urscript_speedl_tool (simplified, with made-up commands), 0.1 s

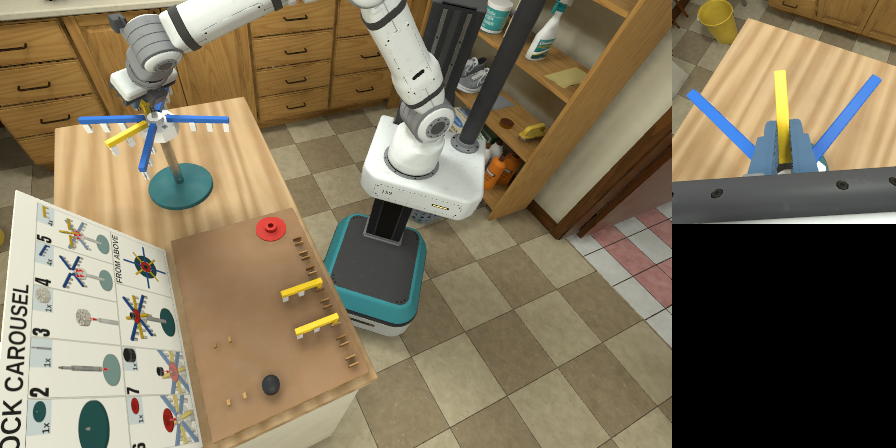R -386 485 674, -50 77 39, 61 0 79, 11. Base. Camera 1605, 7 80 60, 100 -9 0

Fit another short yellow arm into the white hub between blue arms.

speedl(in_tool([-0.032, 0.000, 0.039, 0.00, 0.00, 0.00]), a=5)
rq_move(255)
set_base([0.000, 0.000, 0.00])
